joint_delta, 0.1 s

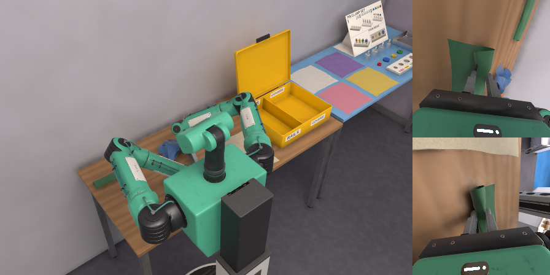R joints 88 36 -115 86 120 -92 -46, 498 -229 27, -66 0 -75, -75 0 66, 20. L joints 92 -8 -126 111 37 -87 45, 482 -94 27, 75 -1 -66, 66 -1 75, 25. Torso joints 615. Base. Camera -689 591 1519, 59 -44 -67, -61 -79 -1

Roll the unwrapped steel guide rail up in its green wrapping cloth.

R501492497489499496494490 L499501501493499496504475 T501 B500500500
